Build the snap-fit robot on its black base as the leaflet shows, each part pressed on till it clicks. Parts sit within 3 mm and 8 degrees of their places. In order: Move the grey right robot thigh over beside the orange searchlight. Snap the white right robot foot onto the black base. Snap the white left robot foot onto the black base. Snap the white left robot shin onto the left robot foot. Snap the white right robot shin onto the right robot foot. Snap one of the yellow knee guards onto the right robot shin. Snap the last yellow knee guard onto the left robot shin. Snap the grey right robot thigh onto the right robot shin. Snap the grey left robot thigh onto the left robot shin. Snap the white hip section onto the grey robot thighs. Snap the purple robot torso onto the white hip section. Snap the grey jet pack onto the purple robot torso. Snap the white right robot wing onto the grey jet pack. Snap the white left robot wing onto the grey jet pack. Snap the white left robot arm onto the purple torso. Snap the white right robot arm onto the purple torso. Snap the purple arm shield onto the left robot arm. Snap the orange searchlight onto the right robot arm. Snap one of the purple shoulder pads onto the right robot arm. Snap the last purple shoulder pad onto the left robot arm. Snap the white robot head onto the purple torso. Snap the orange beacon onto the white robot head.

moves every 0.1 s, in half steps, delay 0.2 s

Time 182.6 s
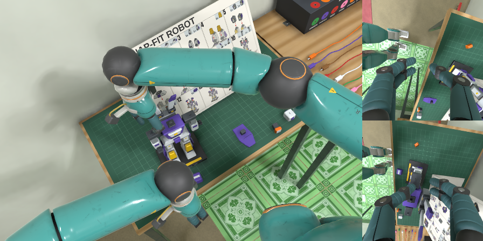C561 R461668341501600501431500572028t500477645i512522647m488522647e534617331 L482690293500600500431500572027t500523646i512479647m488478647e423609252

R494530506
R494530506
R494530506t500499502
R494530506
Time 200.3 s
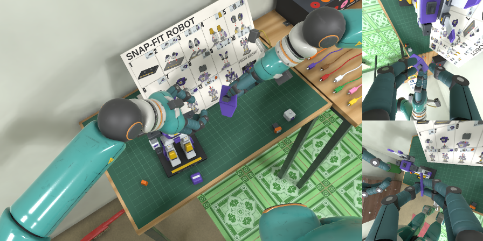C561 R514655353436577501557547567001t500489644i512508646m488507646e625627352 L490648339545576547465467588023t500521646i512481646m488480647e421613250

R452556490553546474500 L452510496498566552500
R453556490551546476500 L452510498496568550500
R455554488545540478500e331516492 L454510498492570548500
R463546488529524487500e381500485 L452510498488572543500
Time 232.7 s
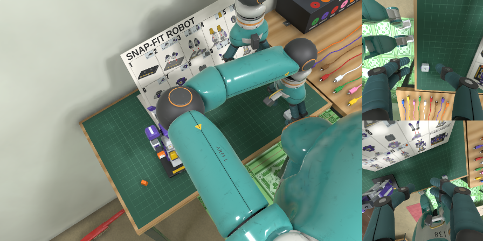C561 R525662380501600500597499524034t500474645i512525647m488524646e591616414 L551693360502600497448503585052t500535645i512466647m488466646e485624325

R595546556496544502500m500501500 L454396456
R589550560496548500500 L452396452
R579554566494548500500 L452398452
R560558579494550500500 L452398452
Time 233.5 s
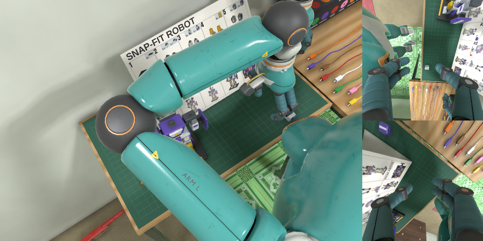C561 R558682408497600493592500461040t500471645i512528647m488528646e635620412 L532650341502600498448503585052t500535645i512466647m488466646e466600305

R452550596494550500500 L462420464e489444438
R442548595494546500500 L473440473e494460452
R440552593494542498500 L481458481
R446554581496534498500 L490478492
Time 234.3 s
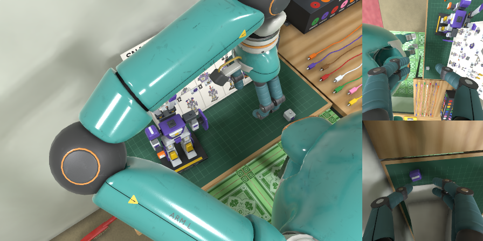C561 R542706447492599487549493413040t500471645i512528647m488528646e611636416 L519624330502600497448504585052t500535645i512466647m488466646e461586288

R496508498
hold
hold
R500500500
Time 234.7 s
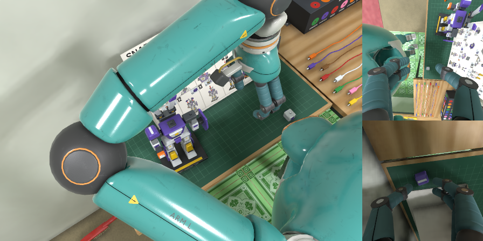C561 R540712448492599487548493412040t500471645i512528647m488528646e607640416 L520624330501600497448503585052t500535645i512466647m488466646e461586288

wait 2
R498512498500502500500
R496524494
R496530494
R496526498
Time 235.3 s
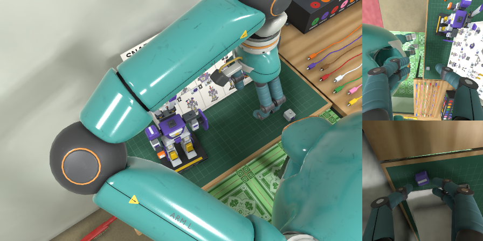C561 R540713448492599488547493412040t500471645i512528647m488528646e607640416 L520624330501600497448504585052t500535645i512466647m488466646e461586288

R498518498
R498512498
hold
R500502500
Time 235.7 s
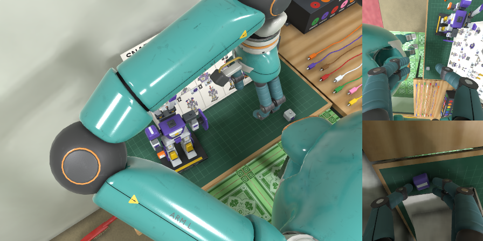C561 R539718447492599488547493412040t500471645i512528647m488528646e606643415 L520624330501600497448504585052t500535645i512466647m488466646e461586288

hold
R500500500
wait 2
R500500500500498498500t500508500i500491500m500492500
Rt500502500i500498500m500499500
Rt500505499i500496499m500496499
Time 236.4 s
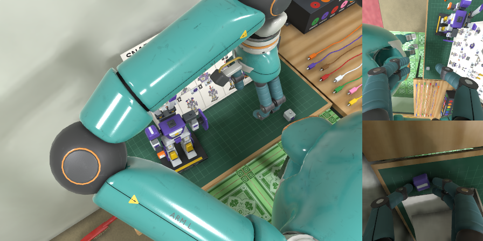C561 R539719447492599488547493412039t500471645i512528647m488528646e606643415 L520624330501600497448504585052t500535645i512466647m488466646e461586288

R500502500t500505500i500494500m500495500
Rt500505500i500495500m500496500
Ri500495500m500496500
Rt500500501i500499499m500499500
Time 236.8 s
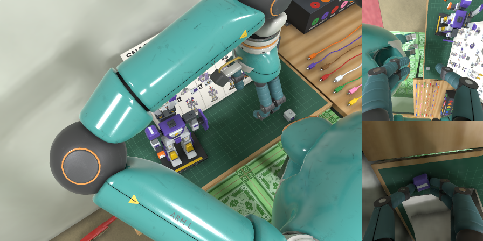C561 R539719447492599488548493412027t500477645i512521647m488522646e605643415 L520624330501600497448504585052t500535645i512466647m488466646e461586288

Rt500504499i500496499m500498500
Rt500508497i500494498m500496499
Rt500510496i500492498m500494498
Ri500491497
Ri500490497m500496499
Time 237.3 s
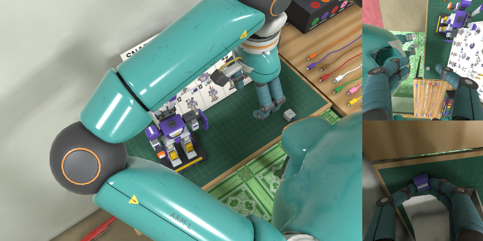C561 R539719447492599488548493412023t500479645i512521647m488519646e605643415 L520624330501600497448504585052t500535645i512466647m488466646e461586288

R500496500i500489497
R502474498
R508448492
R525426477500502500500
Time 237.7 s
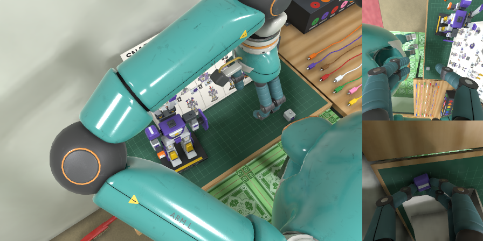C561 R539719447493599487548492412019t500481644i512521647m488514644e605643415 L520624330501600497448504585052t500535645i512466647m488466646e461586288

R540414458500504500500
R551412444498506500500
R549416432498508500500
R526422419498508498500
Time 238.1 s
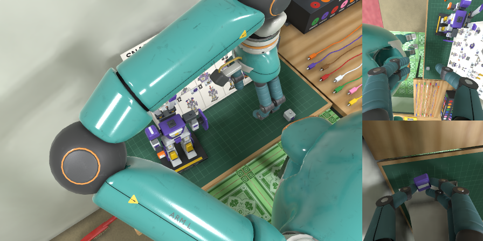C561 R544704442492599488546493412019t500481644i512521647m488513644e615635416 L520624330501600497448504585052t500535645i512466647m488466646e461586288

R502428406498508498500
R477438401498510500500
R461446400498510500500
R449452400498510500500
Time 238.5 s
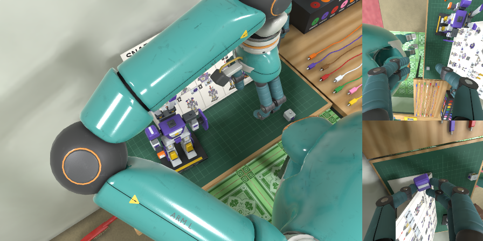C561 R550687425491599489541493409019t500481644i512521647m488513644e628625415 L520624330501600497448504585052t500535645i512466647m488466646e461586288

R443458402500510500500
R438460405500510500500e428488507
R436462405498510500500e418486504
R432464407498512500500
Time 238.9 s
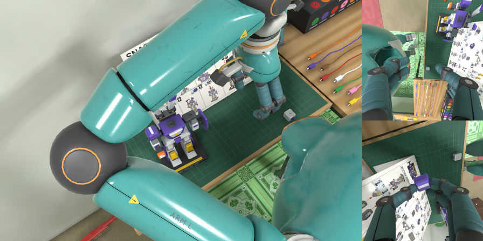C561 R540676404490599490534494406019t500481644i512521647m488513644e620622416 L520624330501600497448504585052t500535645i512466647m488466646e461586288

R428466409498512500500
R424468411498510500500
R422470415500510500500
R416472418500508500500
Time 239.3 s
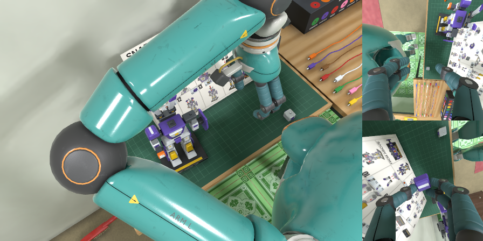C561 R525668384489599490526493404019t500481644i512521647m488513644e601619416 L520624330501600497448504585052t500535645i512466647m488466646e461586288

R412474420500508500500
R408478424500508502500
R409482428498508502500
R417490436
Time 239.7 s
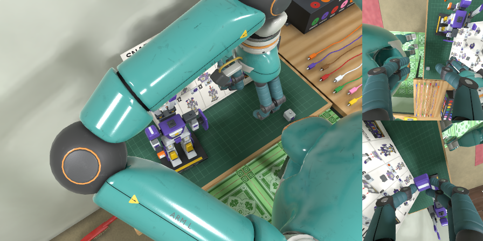C561 R507662365489599491519493402019t500481644i512521647m488513644e577616409 L520624330501600497448504585052t500535645i512466647m488466646e461586288

R427498445
R450514464
R473526481
R492520494
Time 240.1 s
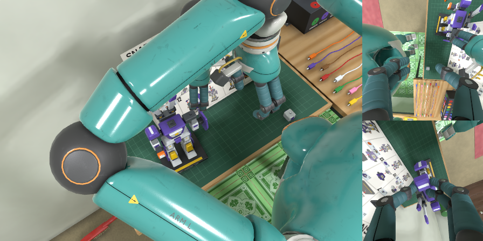C561 R489660351489599491516493402019t500481644i512521647m488513644e558614397 L520624330501600497448504585052t500535645i512466647m488466646e461586288

R498506500
hold
R500500500
hold
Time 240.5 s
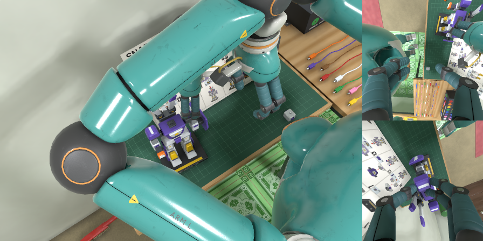C561 R485663349488599491516493402019t500481644i512521647m488513644e555615394 L520624330501600497448504585052t500535645i512466647m488466646e461586288

hold
R498508502496502498500
R498516502492502494500
R498518502494502494500
R500514500
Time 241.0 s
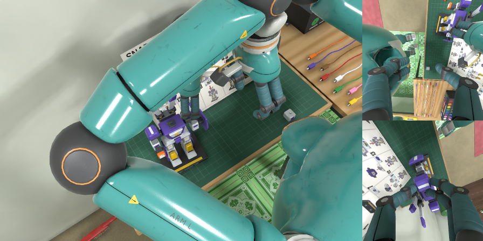C561 R485664349489599489515491402019t500481644i512521647m488513644e555616395 L520624330501600497448503585052t500535645i512466647m488466646e461586288

R500512498
R500510498
R500506500t500507498i500488496
hold
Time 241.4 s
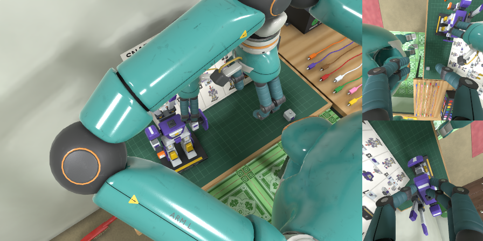C561 R485667349491599487514489402019t500481644i512521647m488513644e554618395 L520624330501600497448504585052t500535645i512466647m488466646e461586288

hold
R500510500t500513496i500483494m500495498
R502516502t500521491i500478491m500489495
R502520502t500521491i500477491
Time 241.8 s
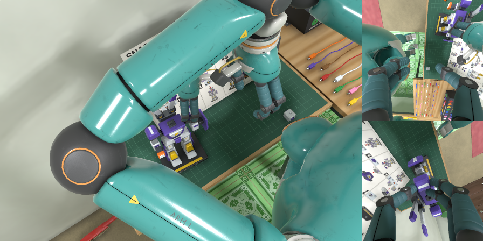C561 R485668349491599487514489402019t500481645i512521647m488513644e554619395 L520624330501600497448504585052t500535645i512466647m488466646e461586288

R502522502i500475490m500492497
R502522500i500474490m500495498
R502520500t500521491i500477493m500494498
hold
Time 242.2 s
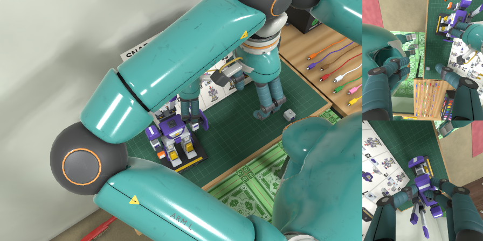C561 R485669349490599487514488402014t500483644i512522646m488508642e555619395 L520624330501600497448504585052t500535645i512466647m488466646e461586288

hold
R500512500t500510496i500488497m500497499 L508498510
R500504500t500499500i500499500m500499500 L519502519
R500502500t500498500i500501500m500501500 L532532533
Rt500497500i500502500m500503500 L542568544
Rt500497500i500503500m500504500 L548590548
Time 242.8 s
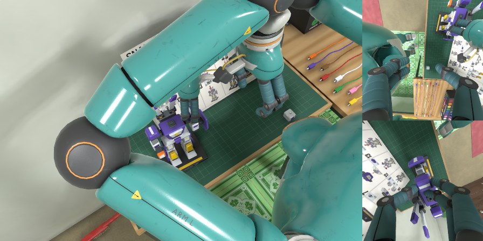C561 R485668349491599487514488402016t500483644i512523647m488509643e555619395 L522625332501600496448504585052t500535645i512466647m488466646e463586290

R502498500t500497500m500504500 L550594550
R504480502m500504500 L550596548
R508460510t500499500i500500499m500503500 L548596548
R522458535t500499500i500499499m500505501 L548596548
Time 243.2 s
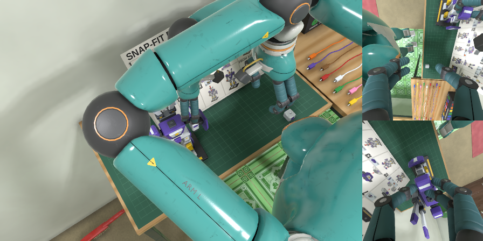C561 R485668349491599487514489402022t500479644i512526647m488511643e555619395 L532642341501600496448504585052t500535645i512466647m488466646e468592303

R537468566t500498501i500499500m500508503 L548596548
R552488592t500497501m500509503 L548598548502500500500
R561508607t500497501 L546598548
R563518613m500505502 L546598548
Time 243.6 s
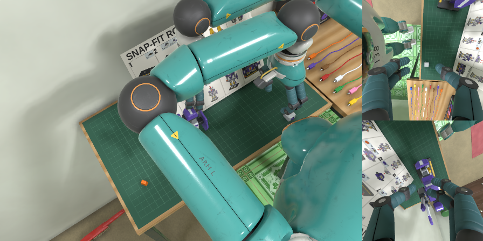C561 R489660357491599487514489402026t500478644i512525646m488517644e560615399 L543663352501600496448504585052t500535645i512466647m488466646e477602316

R561518611t500498501m500503501 L546596546
R557518604 L546598544
R550516590 L544596542
R537512568 L538588536504500500500
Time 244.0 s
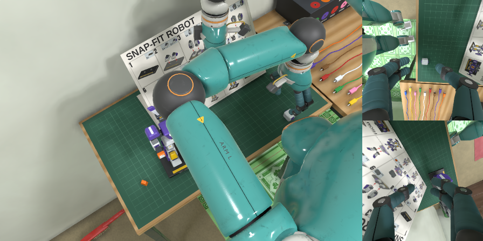C561 R503663380491599487514488402032t500475645i512525647m488524646e579618410 L553684362501600497448504585052t500535645i512466647m488466646e488615326

R524508547 L529578529
R513504523 L517562517
L506544506
R500502500 L500524500
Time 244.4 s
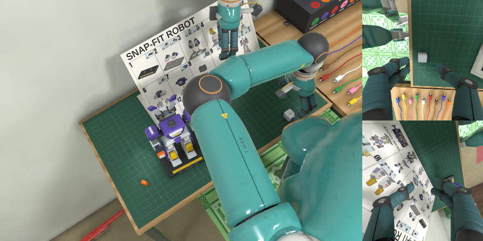C561 R511665396491599487514488402034t500474646i512525647m488524646e590620414 L562703370501600498448503585052t500535645i512466647m488466646e499627331

R498502500 L500508500
hold
hold
hold
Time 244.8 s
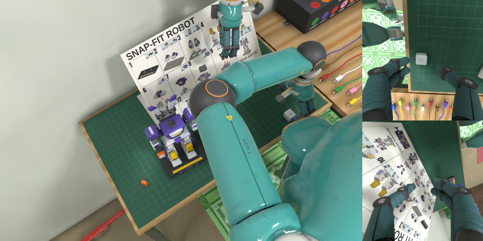C561 R512666397491599487514488402034t500474646i512525647m488525646e591620414 L562709371501600498448502585052t500535645i512466647m488466646e501630332

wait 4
L498514496498500498500t500496501i500505500m500505501
L498528494
L498534496498500500500t500495500i500505500m500505500
L500532498t500495500i500505500m500506500
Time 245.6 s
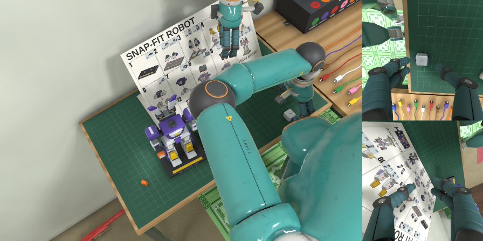C561 R512666397491599487514488402034t500474646i512525647m488525646e591620414 L562711370502600497448503585049t500534645i512467647m488467647e501631332

L500524500t500495500i500506500m500506500
L500514500t500495500
L500506500t500495500i500505500m500506500
Lt500495500i500506500m500506500
